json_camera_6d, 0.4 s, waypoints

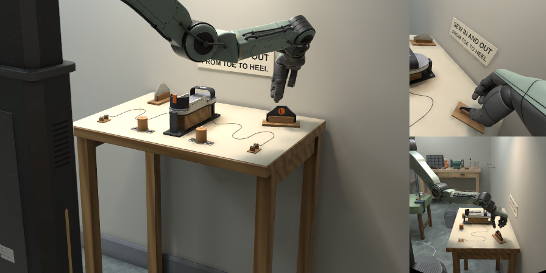R 229 -131 1861, -15 92 36, 12 -34 93, 21, tips 20 36 149, 31 76 150, 8 77 149, -13 49 80. Base. Camera 1380, 1 -95 -33
{"arm": {"position": [0.229, -0.131, 1.861], "rotation": [-0.981, -0.183, 0.061, 0.122, -0.340, 0.932], "gripper": 0.021, "thumb": [0.020, 0.036, 0.149], "index": [0.031, 0.076, 0.150], "middle": [0.008, 0.077, 0.149], "ring": [-0.013, 0.049, 0.080]}, "base": [0.000, 0.000, 0.000]}

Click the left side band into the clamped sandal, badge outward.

{"arm": {"position": [0.244, -0.116, 1.875], "rotation": [-0.984, -0.173, 0.050, 0.108, -0.349, 0.931], "gripper": 0.022, "thumb": [0.020, 0.036, 0.149], "index": [0.031, 0.077, 0.150], "middle": [0.008, 0.076, 0.149], "ring": [-0.013, 0.049, 0.079]}, "base": [0.000, 0.000, 0.000]}
